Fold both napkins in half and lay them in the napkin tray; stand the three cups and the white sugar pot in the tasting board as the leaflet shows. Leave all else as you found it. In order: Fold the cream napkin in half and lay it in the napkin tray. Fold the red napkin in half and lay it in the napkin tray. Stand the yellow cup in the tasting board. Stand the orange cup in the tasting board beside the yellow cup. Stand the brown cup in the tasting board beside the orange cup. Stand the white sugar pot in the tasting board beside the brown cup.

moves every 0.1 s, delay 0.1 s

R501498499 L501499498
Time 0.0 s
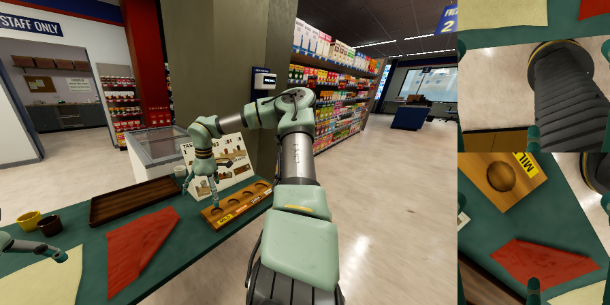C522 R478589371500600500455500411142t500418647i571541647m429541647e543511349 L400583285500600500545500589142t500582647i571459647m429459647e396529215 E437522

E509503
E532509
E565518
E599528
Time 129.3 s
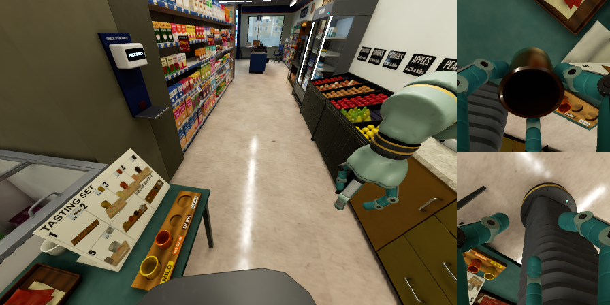C538 R576580308500600500502500400060t500462647i533519647m467519646e636540277 L375597257497600501422497562053t500533647i533481646m472483646e364550188 E495538

L545498563501524499500
L545499562501524499500
L544498562501524499500
L544498562501524500500
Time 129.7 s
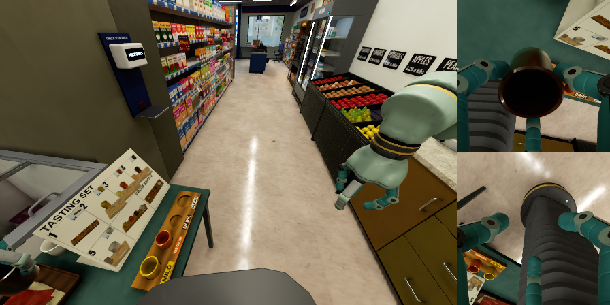C538 R576580308500600500502500400060t500462647i533519647m467519646e636540277 L386597275498600502438497578053t500533647i533481646m472483646e357551208 E495538

Re500501501 L544498563501524500500e501507595
L545498563500525500500e508505593
L544498563500524500500e516502589
L544498563500524500500
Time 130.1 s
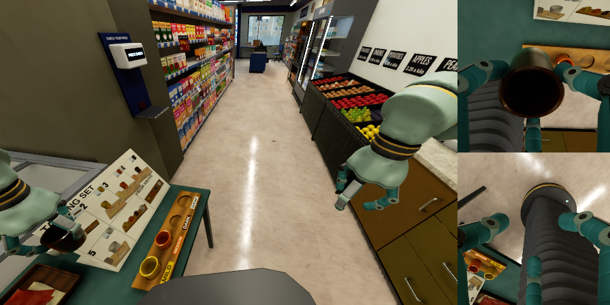C538 R576580307500600500502500400060t500462647i533519647m467519646e636540277 L399597294499600502460498592053t500533647i533481646m472483646e356554236 E495538

L544498562501524500500
L545498562501525500500
L544497562501525500500
L544498563501524500500
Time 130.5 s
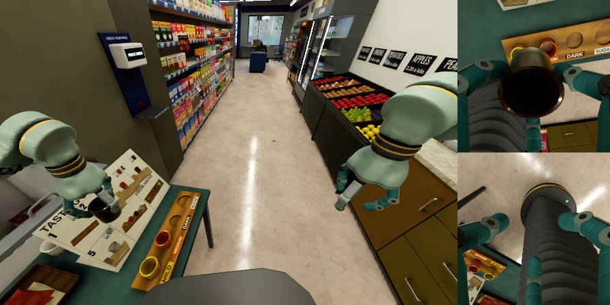C538 R576580307500600500502500400060t500462647i533519647m467519646e636541276 L413597314500600502485498599053t500533647i533481646m472483646e362554261 E495538

L544498563501524500500
L543501561501524500500
L539512555501521500500
L532528546501518500500
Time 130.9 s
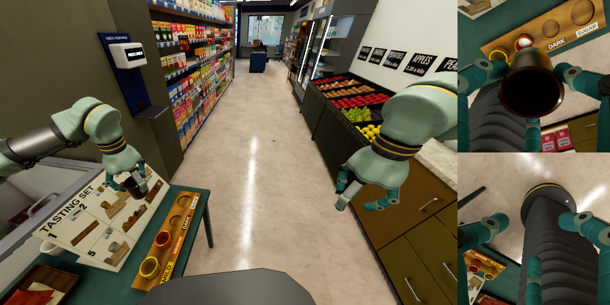C538 R576580307500600500502500400060t500462647i533519647m467519646e636541276 L426597334501600502511498599053t500533647i533481646m472483646e374552282 E495538

L521547530501512500500
L511562515
L503571505
L500575500
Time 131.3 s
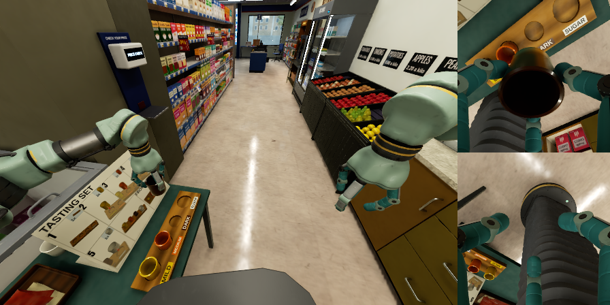C538 R576580307500600500502500400060t500462647i533519647m467519646e636541276 L432612344501600502524497597053t500533647i533481646m472483646e383557291 E495538

L499575498
L500575498
L500572498
L500565498
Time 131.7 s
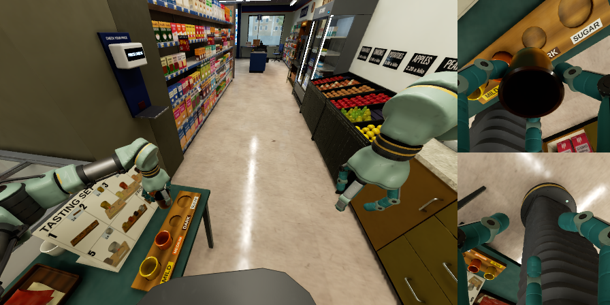C538 R576580307500600500501500400060t500462647i533519647m467519646e636541276 L433635344501600503524497597053t500533647i533481646m472483646e384571291 E495538

L500546498
hold
L499509499i485509495m512508495
hold
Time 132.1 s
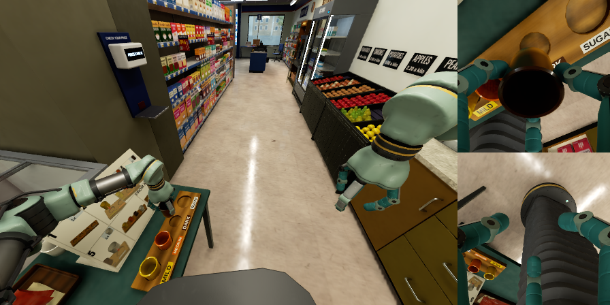C538 R576580307500600500502500400060t500462647i533519647m467519646e636541276 L433650344501600503524497597053t500533647i533481646m472483646e386581289 E495538

hold
hold
hold
hold
L499498498
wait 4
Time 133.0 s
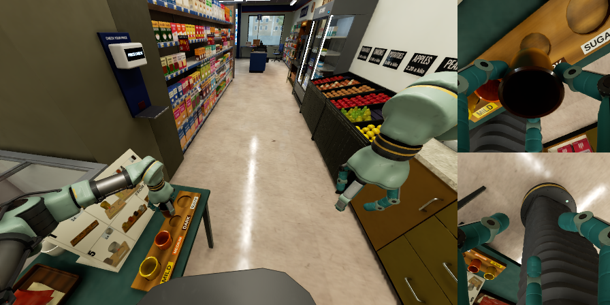C538 R576580307500600500502500400060t500462647i533519647m467519646e636541276 L432650344501600503524497597053t500533647i533481646m471483646e386581289 E495538

L499507499
L499514499
L499515499
hold
Lt501488496i485510495m512507496
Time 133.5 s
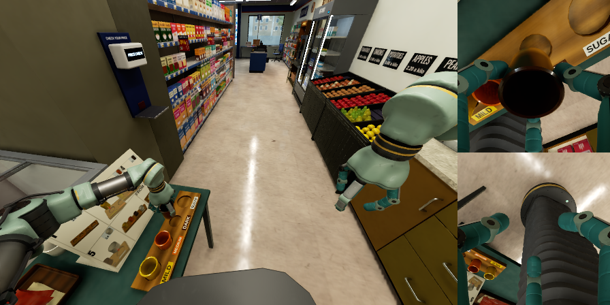C538 R576580307500600500502500400060t500462647i533519647m467519646e636541276 L432653344501600503524497597053t500533647i533481646m471483646e387583289 E495538

hold
hold
L502509499
L505521500
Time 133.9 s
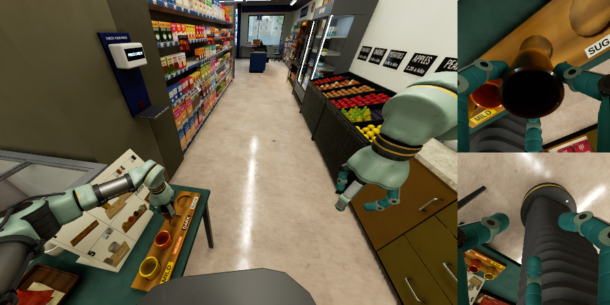C538 R576580307500600500502500400060t500462647i533519647m467519646e636541276 L432655344501600503524497597053t500533646i533481646m471483646e387584289 E495538

L507535501
L507541502
L505538501
L503531500
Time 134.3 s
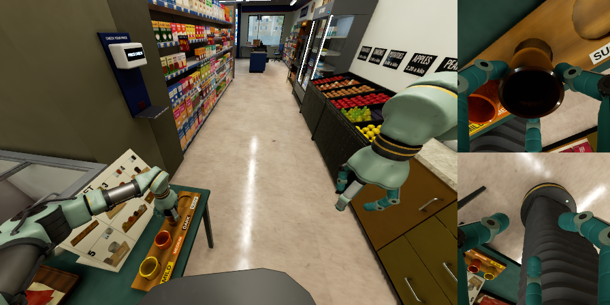C538 R576580307500600500502500400060t500462647i533519647m467519646e636541276 L434665345501600503524497597053t500533646i533481646m471483646e390589289 E495538

L501523499
L500517499
L500511499
hold
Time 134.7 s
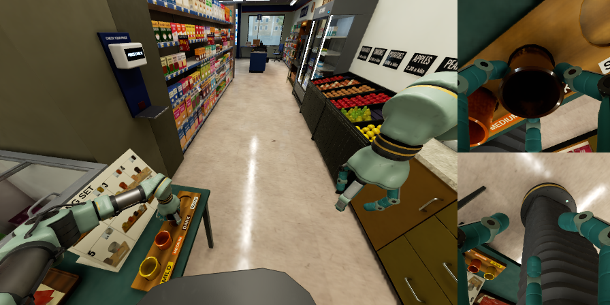C538 R576580307500600500502500400060t500462647i533519647m467519646e636541276 L434673345501600503524497597053t500533646i533481646m471483646e393594289 E495538

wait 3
L499499498t500494498i492505498m506503498
L499498498t500501500i499500500m500500501
L499496498t500501500i501499500m499499500
L499493498t500502500i502499500m498499500
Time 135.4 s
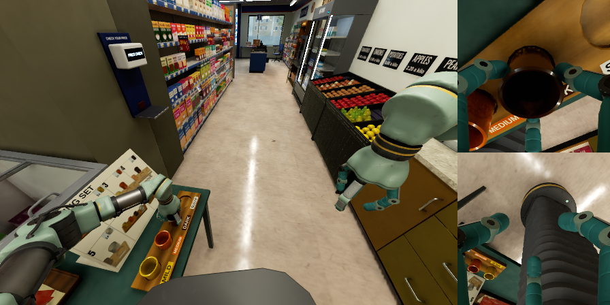C538 R576580307500600500502500400060t500462647i533519647m467519646e636541276 L435674345501600503524497597055t500534646i533481646m471482646e393594289 E495538

L500484499t500503500i503498500m497498500e498496501
L500473499t500509500i507496500m492496500
L500457499t500518500i513493500m486492500
L499444499t500522500i518490500m481489500
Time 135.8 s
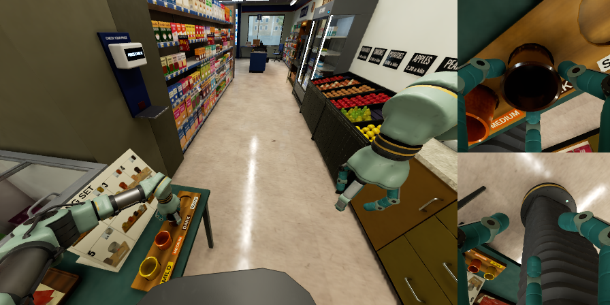C538 R576580307500600500502500400060t500462647i533519647m467519646e636541276 L435669345501600503524497597068t500541647i539477646m465479647e391592289 E495538

L499433499i512493500m485492500
L499428499i506497500
L500425499
L500424498
